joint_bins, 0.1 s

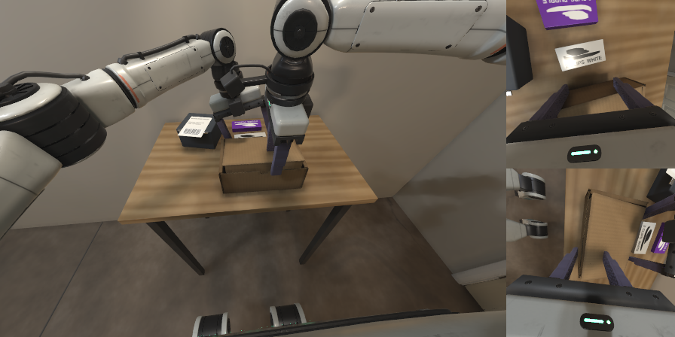R joints 115 29 -97 106 103 -87 -13, 440 -88 106, 17 -1 -99, 99 -2 17, 62. L joints 95 1 -85 47 101 -85 46, 578 -48 53, 0 -27 -96, -2 -96 27, 110. Torso joints 195. Base. Head -6 47. Camera 149 -8 384, 68 -7 -73, -10 -99 0

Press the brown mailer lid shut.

125 126 128 122 132 125 124 122 128 128 128 128 128 128 128 220 128 128 128 128 128 128
